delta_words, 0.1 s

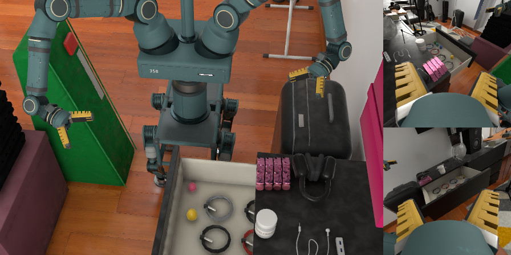R -400 1145 987, 85 20 -48, -52 16 -84, 87. L 363 1112 1146, -70 37 -61, -63 8 77, 87. Camera 1571, -2 75 66, 100 3 0

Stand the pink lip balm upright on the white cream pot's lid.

L close 39
